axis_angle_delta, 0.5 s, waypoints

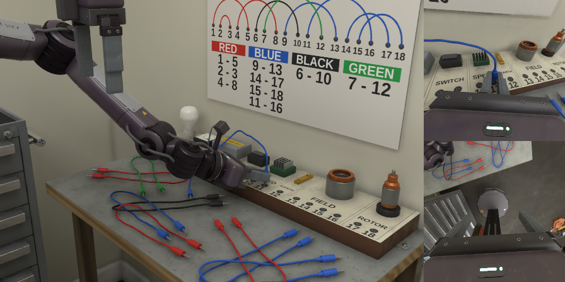R 303 -53 379, 0 0 -100, 0 -100 0, 110. L 725 108 67, 93 -11 -35, -11 -99 0, 11. Base. Camera 106 -675 512, 49 80 -34, 85 -52 0

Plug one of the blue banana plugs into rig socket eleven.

right position: 0.0 0.0 0.0; rotation: -0.46 0.89 0.00 0.1
left position: -0.1 0.0 -2.1; rotation: 0.32 0.94 -0.06 0.5; gripper: 0.0
